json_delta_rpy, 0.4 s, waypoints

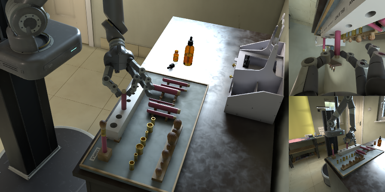R 404 62 134, 58 -69 -43, 77 64 0, 15, tips 0 -19 175, 30 95 176, 0 19 178, -30 95 177. Base. Camera 893 -697 865, -36 68 -64, 87 49 3

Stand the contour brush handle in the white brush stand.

{"arm": {"position": {"x": 0.1, "y": 0.0, "z": -0.2}, "grip": 0.20, "thumb": {"thumb_x": 0.0, "thumb_y": -9.2, "thumb_z": 0.1}, "index": {"index_x": 0.0, "index_y": 17.0, "index_z": -9.0}, "middle": {"middle_x": 0.0, "middle_y": 7.8, "middle_z": 0.0}, "ring": {"ring_x": 0.0, "ring_y": 18.5, "ring_z": -10.5}}}
